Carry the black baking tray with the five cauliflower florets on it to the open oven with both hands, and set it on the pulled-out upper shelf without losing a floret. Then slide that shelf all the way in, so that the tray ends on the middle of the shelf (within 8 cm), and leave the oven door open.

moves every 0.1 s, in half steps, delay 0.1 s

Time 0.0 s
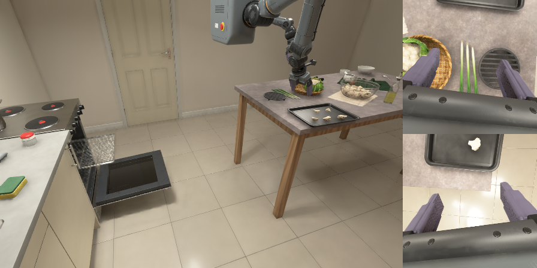C531 R640605537540588527552502415094e604476484 L678592665519584450403509479094e599511729

hold
B500497500
B501488499
B501476497
B501465495
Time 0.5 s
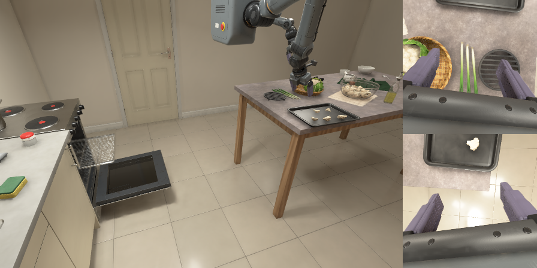C531 R641605533540588527552502415094e606476479 L680592660519584450403509479094e601511724

B502456494
B502448494
B502441493
B502437493
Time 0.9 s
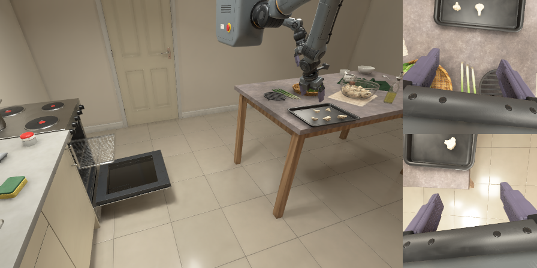C531 R647605509540588526550502414094e611476456 L689592636518584450402509481094e611511702

B503436492
B503437492
B502439493
B502443493
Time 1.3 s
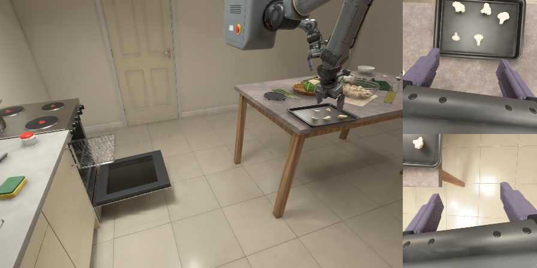C531 R655605480541588525548502412094e617476428 L700592606517584449402509483094e623511674

B502450494
B502459495
B501469496
B501480497
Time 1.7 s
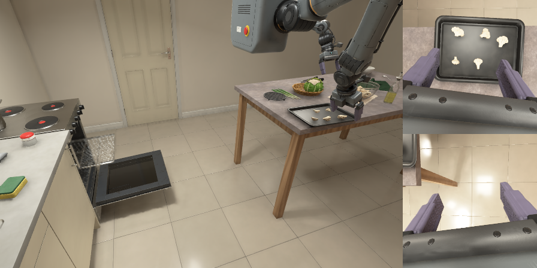C531 R660605460542588524547502412094e621476409 L706592585516584449402509485094e631511655

B500491499
hold
hold
hold
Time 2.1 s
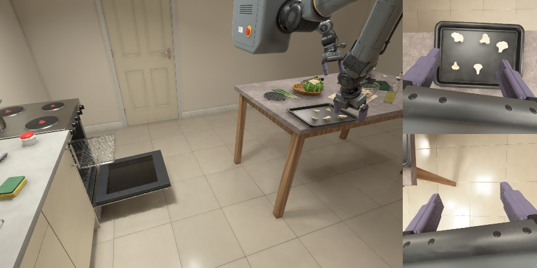C531 R660605458541588524547502412094e621476407 L707592583516585449402509485094e632511653

hold
hold
hold
R510508508500500498460 L498502504498496498460
R521516521500500496460 L496506508494490494460
